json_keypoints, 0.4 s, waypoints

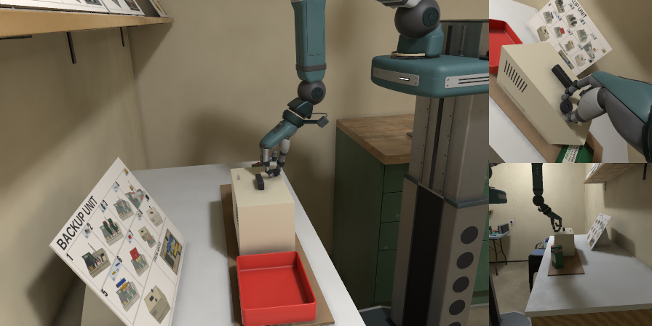R 483 31 185, 0 -3 -100, 100 8 0, 6, tips 0 32 125, 29 64 125, 6 43 70. Camera 785 1007 587, -20 -92 -35, -97 23 -5
{"arm": {"points": [482.9, 34.2, 305.1, 470.2, 30.1, 185.1, 496.6, 32.1, 185.2], "thumb": [0.1, 32.2, 124.7], "index": [28.8, 64.1, 125.4], "middle": [6.3, 43.2, 70.1]}}

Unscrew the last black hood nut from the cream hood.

{"arm": {"points": [483.0, 34.3, 305.2, 470.0, 30.2, 185.2, 497.1, 32.2, 185.2], "thumb": [15.2, 33.6, 123.7], "index": [15.2, 62.2, 124.6], "middle": [6.3, 43.2, 70.2]}}
